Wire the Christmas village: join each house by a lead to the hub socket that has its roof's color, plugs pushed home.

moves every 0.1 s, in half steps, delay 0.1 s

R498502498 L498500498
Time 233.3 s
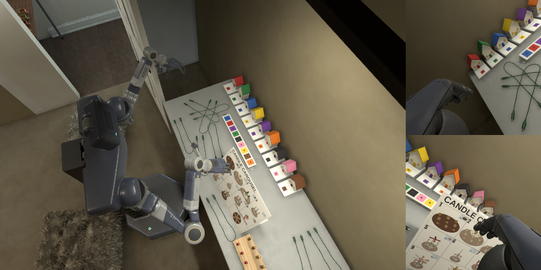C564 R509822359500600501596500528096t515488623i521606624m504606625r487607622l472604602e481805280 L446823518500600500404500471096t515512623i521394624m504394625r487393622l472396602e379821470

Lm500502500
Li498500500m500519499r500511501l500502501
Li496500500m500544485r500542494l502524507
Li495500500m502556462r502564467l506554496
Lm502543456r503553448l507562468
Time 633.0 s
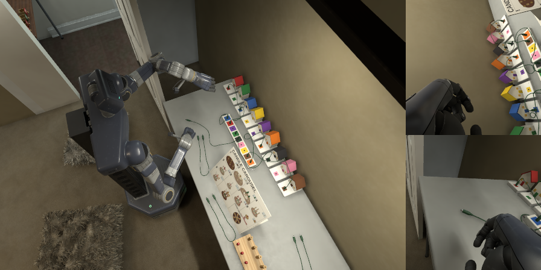C564 R454882435465593515534498594012t517528607i517566608m506543575r490540566l479539560e434852332 L502790469540576550422500562011t517472606i518435608m506457575r490460566l478461560e425791514

R450510482502490524500
R473508490
R490506495498498504500
hold
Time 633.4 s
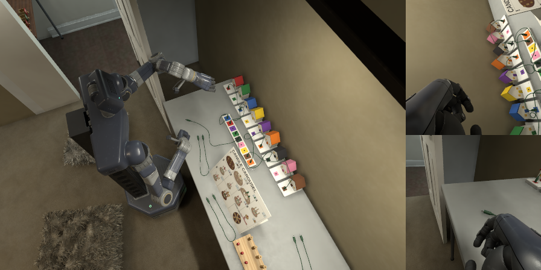C564 R447882433455588514530500595012t517528607i517566608m506543575r490540566l479539560e434851329 L502790469540576550422500562011t517472606i518435608m506457575r490459566l478461560e425791514

hold
hold
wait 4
L502486480500510502500
R496502500 L509470459500520506500
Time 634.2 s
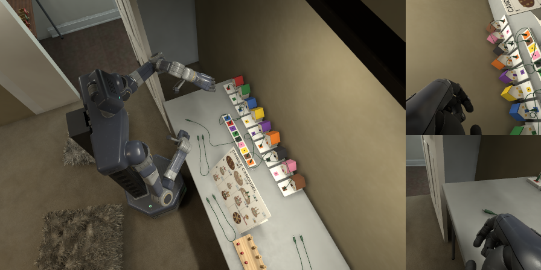C564 R447883433455588514530500595012t517528607i517566608m506543575r490540566l479539560e434851329 L502789468540577550422500563011t517472606i518435608m506457575r490460566l478461560e426790514

L516456443502530504500
R498502498 L519448434504538500500
L521442432506542494500
L523444434505542488500
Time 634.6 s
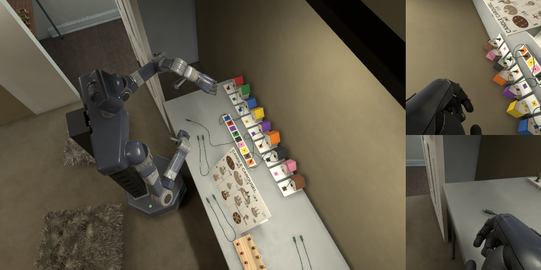C564 R446883433455588514530500595012t517528607i517566608m506543575r490540566l479539560e434851329 L506779455550576541440497580011t517472606i518435608m506457575r490460566l478461560e434783507

L521448440505540484500
L520452448504536480500e516482479
Re500500502 L515464463503528482500
L508476475501520488500
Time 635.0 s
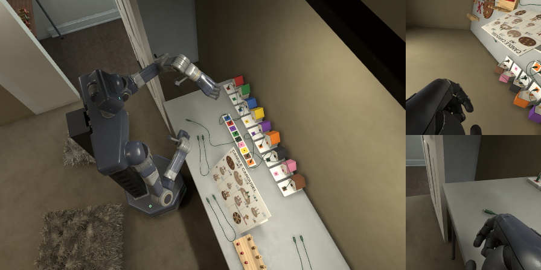C564 R447883433455588514530500595012t517528607i517566608m506543575r490540566l479539560e434851329 L512768442569567526465499594011t517472606i518435608m506457575r490460566l478461560e437781502

L503488488502510494500
hold
L498500500500500498500
hold
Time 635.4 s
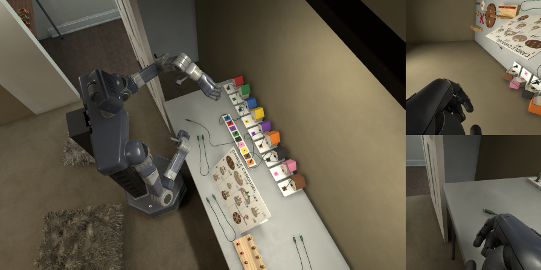C564 R446883433455588514530500595012t517528607i517566608m506543575r490540566l479539560e434851329 L513765440573564522471500596011t517472606i518435608m506457575r490460566l478461560e438781502

L496502500
B506505500
B516513500
B528522501
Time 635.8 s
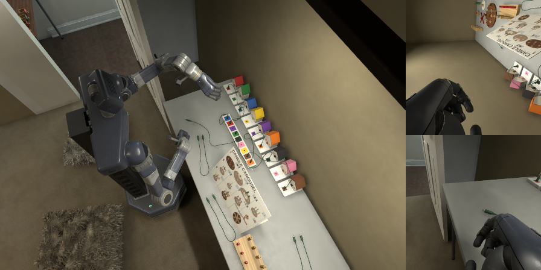C564 R447882434455588514530500595012t517528607i517566608m506543575r490540566l479539560e436851333 L513764440574564522471500596011t517472606i518435608m506457575r490460566l478461560e439781505

B537529501
B544534501
B547537501
B546536501
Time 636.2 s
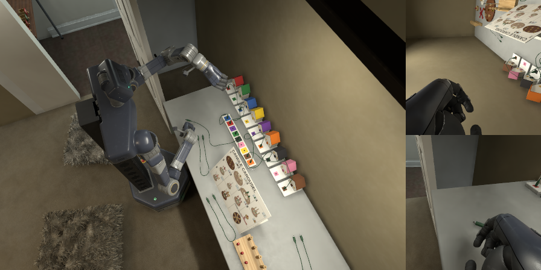C564 R458883454455588514530501595012t517528607i517566608m506543575r490540566l479539560e448851353 L525765461573564522471500596011t517472606i518435608m506457575r490460566l478461560e451781526

B543533501
B537529501
R496502494502500500500 B528522500
B517514500
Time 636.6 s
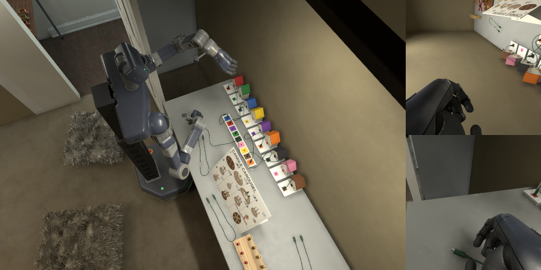C564 R470883474455588513529501596012t517528607i517566608m506543575r490540566l479539560e458850371 L537765481573564522471500596011t517472606i518435608m506457575r490460566l478461560e461781544

hold
hold
R497500492
hold
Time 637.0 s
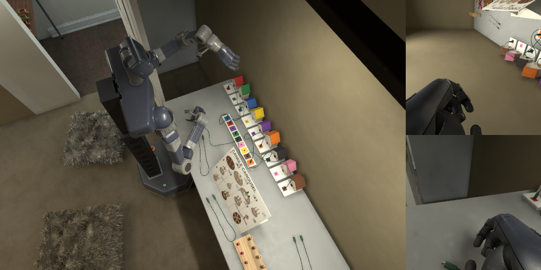C564 R471883476455588514529500596012t517528607i517566608m506543575r490540566l479539560e459850372 L537764484574564522471500596011t517472606i518435608m506457575r490460566l478461560e462781545

hold
hold
hold
hold
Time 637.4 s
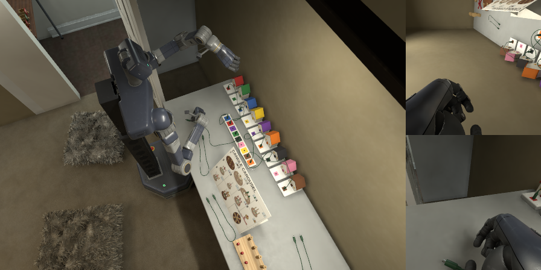C564 R472883476455588514529500596012t517528607i517566608m506543575r490540566l479539560e459851373 L538765484573564522470500596011t517472606i518435608m506457575r490460566l478461560e462781545

hold
hold
R486518503
R472536506500502500500
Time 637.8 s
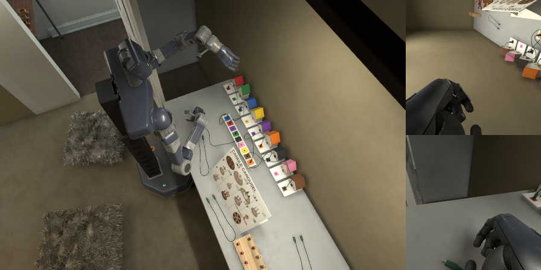C564 R471883476455588514530500596012t517528607i517566608m506543575r490540566l479539560e459851372 L538765484573564523471500596011t517472606i518435608m506457575r490460566l478461560e462781545

R464552507500506500500
R464564507500508498500
R472568504
R480562504500504500500
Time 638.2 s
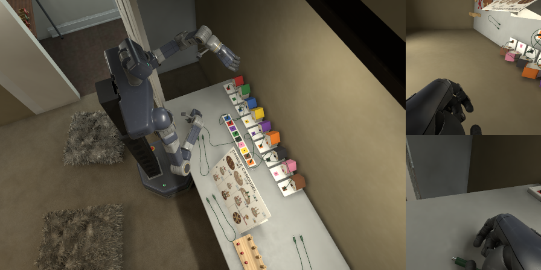C564 R464895478456588516533500594012t517528607i517566608m506543575r490540566l479539560e458850370 L538765484573564523471500596011t517472606i518435608m506457575r490460566l478461560e462781545

R490548501500502500500
R496532500e494504502
R498516500e492502503
hold
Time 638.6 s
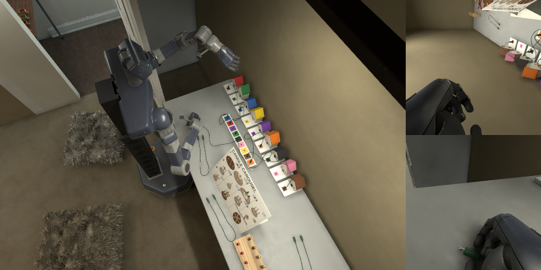C564 R463904479456588516534500594011t518528606i517565608m506543575r490540566l479539560e457850371 L538765484573564523471500596011t517472606i518435608m506457575r490460566l478461560e462781545

hold
hold
hold
hold
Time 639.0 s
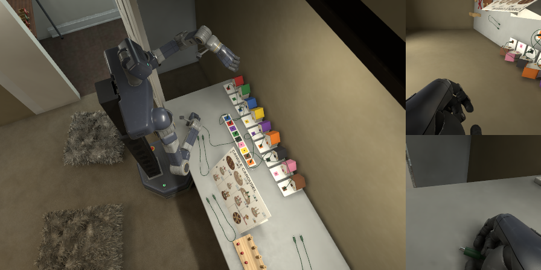C564 R463904479456588516534500594011t518528606i517565608m506543575r490540566l479539560e457850371 L538765484573564523471500596011t517472606i518435608m506457575r490460566l478461560e462781546

Rt499501500
Rt500505500i501495500
hold
hold
R498504498i500495500
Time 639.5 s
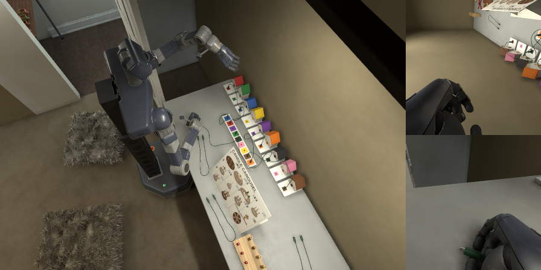C564 R463904479456588516534500594006t518532606i518561608m506543575r490540566l479539560e457850371 L538765484573564523471500596011t517472606i518435608m506457575r490460566l478461560e462781545

Rt499502500i500495500
hold
Rt499499500i500499500
R500506498t500502499i501497499m500500499r500500499l500500499
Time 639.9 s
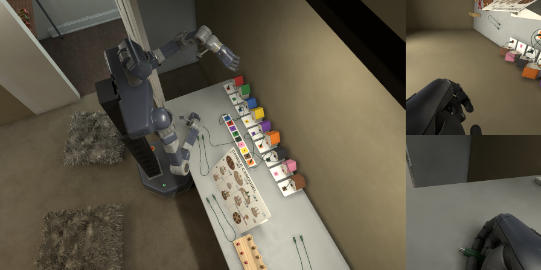C564 R463904479456588516534500594002t518533606i518557608m506543575r490540566l479539560e457850371 L538765484573564523471500596011t517472606i518435608m506457575r490460566l478461560e462781545

Rt500505498i501495498m500500497r500500497l500500497
Rt500507497i501493497l501500497
R498504498t500507497m500500497r500500497
Rm500500497r500500497l501501498
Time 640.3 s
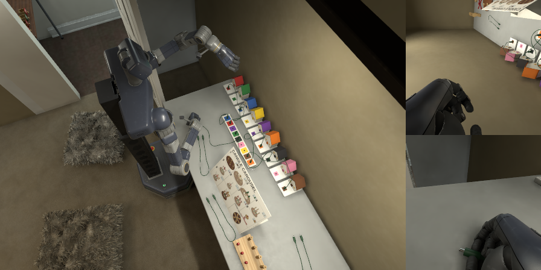C564 R463904479456588516534500594000t518534606i519556607m507543571r490540563l479539557e457850371 L538765484573564523471500596011t517472606i518435608m506457575r490460566l478461560e462781545

Rm500500497l501500498
Rm500500497r500500497l500500498
Rm500500497r500500497l500500498
R502488498
R508458497500500498500m500500497r500501497l500501498
R525432506501500492500t500504499i501495498m500500497l500501498
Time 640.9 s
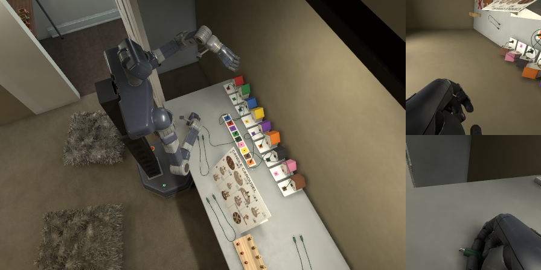C564 R463901478456588516534500594000t518535606i519556608m507543567r490540559l479540553e457850371 L538765484573564523471500596011t517472606i518435608m506457575r490459566l478461560e462781545

R547418516500502480500t500502499i501497499e490516529
R564416525500502472500m500501499r500502499l500501500
R570424529500500470500r500501500
R568438529500498470500m500501501r500501501
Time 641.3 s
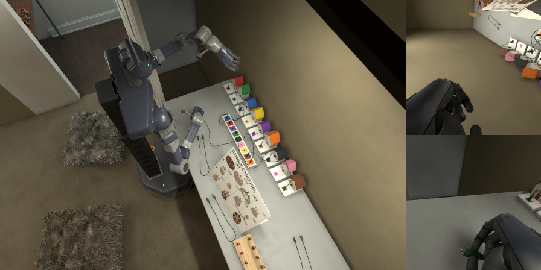C564 R475884482471594517534494594001t518534606i519557608m507544564r490542557l478541552e455854380 L538765484573564523470500596011t517472606i518435608m506457575r490460566l478461560e462781545

R562452525500498470500t500503499i500496498
R560460523500500470500t500504498i500495497
R573458531499498466500t501505498i501494497m500500499r500501499l500500499
R585454540499496460500t501506497m500500498e625458514
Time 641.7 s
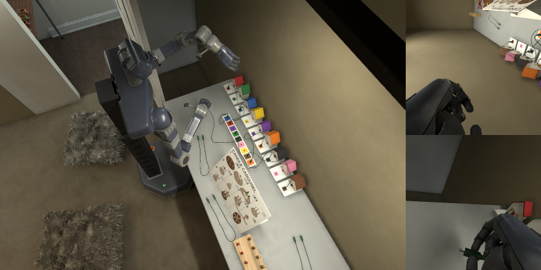C564 R490873488492599515531488594002t518534606i519556608m507545565r490542558l478541552e464854389 L538765484573564523470500596011t517472606i518435608m506457575r490460566l478461560e462781545

R590456547499494456500i501493497r499501498e616452525
R590464549496494454500i501493496e595452533
R588472551494494452500t501507497e579454540
R588480551492492448500e567454543
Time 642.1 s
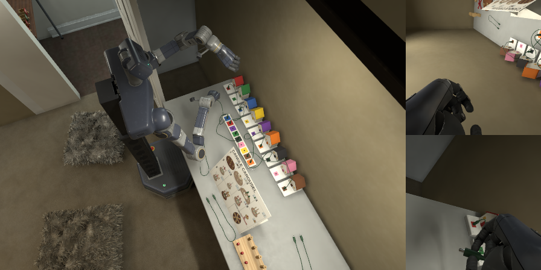C564 R512864498524596512522483596001t518534606i519556608m507545563r490543556l478541551e486844395 L538765484573564523471500596011t517472606i518435608m506457575r490460566l478461560e462781545

R588490553488492449500
R586500554486494447500
R583516556484496447500
R578534554482498447500
